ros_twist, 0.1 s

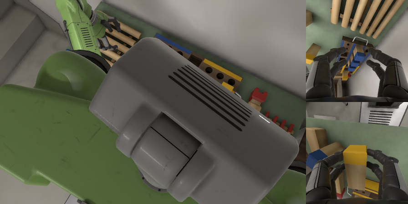R 193 -81 87, 8 -25 -97, -11 96 -26, 43, tips 18 -29 146, 18 29 146, -18 29 146, -18 -29 146. L 413 424 229, 24 -28 -93, 93 33 14, 52, tips 19 34 146, 18 -34 146, -18 -34 146, -18 34 146. Base. Camera -6 -10 1199, 26 17 -95, 49 -87 -2

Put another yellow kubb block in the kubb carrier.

right_twist: {linear: {x: 0.154, y: 0.044, z: 0.039}, angular: {x: -0.56, y: -0.32, z: 1.09}}
right_gripper: {position: 0.028}
right_thumb: {thumb_x: 0.000, thumb_y: 0.000, thumb_z: 0.000}
right_index: {index_x: 0.000, index_y: 0.000, index_z: 0.000}
right_middle: {middle_x: 0.000, middle_y: 0.000, middle_z: 0.000}
right_ring: {ring_x: 0.000, ring_y: 0.000, ring_z: 0.000}
left_twist: {linear: {x: 0.000, y: 0.000, z: 0.000}, angular: {x: 0.00, y: 0.00, z: 0.00}}
left_gripper: {position: 0.052}
left_thumb: {thumb_x: 0.000, thumb_y: 0.000, thumb_z: 0.000}
left_index: {index_x: 0.000, index_y: 0.000, index_z: 0.000}
left_middle: {middle_x: 0.000, middle_y: 0.000, middle_z: 0.000}
left_ring: {ring_x: 0.000, ring_y: 0.000, ring_z: 0.000}
cmd_vel: {linear: {x: 0.000, y: 0.000}, angular: {z: 0.00}}
